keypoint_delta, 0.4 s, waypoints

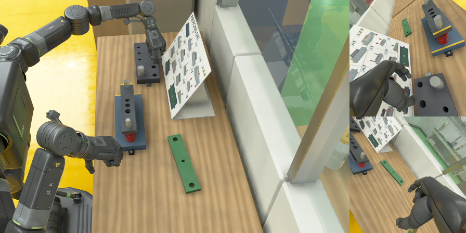R -182 842 584, -1 100 -1, 85 1 53, 49, tips 15 3 124, 15 90 125, 6 43 74, -10 40 66, -22 39 60. L -85 1046 1315, -2 100 3, -45 -4 89, 44, tips 15 -17 124, 24 -76 125, 6 -76 125, -10 -40 66, -22 -39 60. Base. Camera 1163, 1 74 67, 100 -1 0

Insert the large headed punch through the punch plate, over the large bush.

R501500500499500499499501499t500500500i500501500m500500500r500500499l501500500 L489520589484502470526498518t500500500i500500500m500499500r499500500l500500500 B500500500
